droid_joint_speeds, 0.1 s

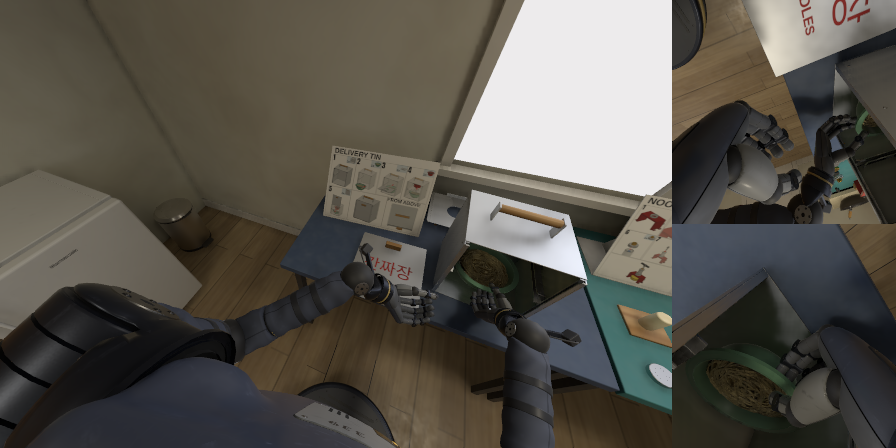R joints 4 8 1 92 15 -51 161, 601 -266 83, 97 21 -14, -12 -13 -98, 18, tips 14 31 124, 20 64 125, 4 64 126, -12 59 120, -27 62 109. L joints 9 15 -39 111 42 -61 156, 436 -83 176, 38 -93 -2, 7 1 100, 22, tips 15 -28 124, 21 -66 125, 4 -65 125, -13 -65 121, -27 -67 109. Torso joints 784. Base. Head 25 48. Camera 121 33 734, 60 28 -75, 43 -90 0

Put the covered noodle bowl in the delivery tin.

[-0.01, 0.00, 0.00, 0.01, 0.00, 0.00, 0.00, 0.81, 0.000, 0.000, 0.000, 0.004, -0.019, -0.001, 0.000, 0.000, 0.000, 0.000, 0.000, 0.000, 0.000, 0.000, 0.000, 0.00, 0.00, 0.00, 0.01, 0.00, 0.00, 0.00, 0.76, 0.000, 0.000, 0.000, 0.000, 0.000, 0.000, 0.000, 0.000, 0.000, 0.000, 0.000, 0.000, 0.000, 0.000, 0.000, 0.000, 0.000, 0.000, 0.00, 0.00, 0.00]
